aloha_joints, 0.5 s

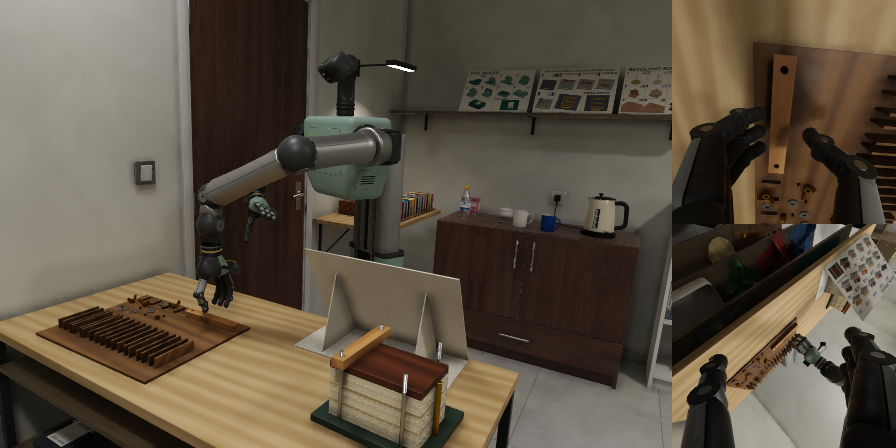R joints 113 128 -138 142 -48 13 3, 280 -223 201, 34 76 -56, -31 65 69, 126, tips 0 -76 145, 23 74 147, 0 74 147, -23 74 147. L joints 90 16 -118 77 -63 6 -2, 575 114 73, -1 1 -100, 90 44 0, 41, tips 0 30 145, 23 -28 147, 0 -29 147, -23 -28 146. Torso joints 814. Base. Camera 1018 1372 592, -55 -81 -21, -83 56 4
[1.562, 0.281, -2.061, 1.336, -1.102, 0.100, -0.039, 0.33, 0.000, 0.030, 0.145, 0.023, -0.028, 0.147, 0.000, -0.029, 0.147, -0.023, -0.028, 0.146, 1.976, 2.234, -2.406, 2.481, -0.840, 0.232, 0.049, 1.00, 0.000, -0.076, 0.145, 0.023, 0.074, 0.147, 0.000, 0.074, 0.147, -0.023, 0.074, 0.147, 0.814, 0.000, 0.000, 0.000]

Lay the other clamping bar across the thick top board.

[1.486, 0.259, -2.083, 1.288, -1.044, 0.054, -0.061, 0.27, 0.000, 0.029, 0.145, 0.023, -0.027, 0.147, 0.000, -0.027, 0.147, -0.023, -0.028, 0.147, 1.976, 2.235, -2.406, 2.482, -0.841, 0.232, 0.048, 1.00, 0.000, -0.076, 0.145, 0.023, 0.074, 0.146, 0.000, 0.074, 0.147, -0.023, 0.074, 0.147, 0.814, 0.000, 0.000, 0.000]
